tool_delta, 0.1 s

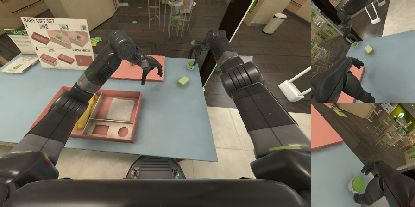R 258 450 649, 0 100 0, -20 0 98, 65, tips 15 7 124, 23 87 125, 6 88 125, -11 40 66, -22 39 60. L -20 380 400, -1 100 0, -79 -1 -62, 93, tips 15 8 124, 24 -101 125, 6 -101 125, -10 -40 66, -22 -39 60. Base. Head 0 52. Camera 516, 0 84 54, 100 0 0

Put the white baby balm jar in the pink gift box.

R500500510500500500501t500499500i500499500m500500500r501500500l500500500 L500500500500500500499t500500500i500501501m500500500l500500500 B500500500
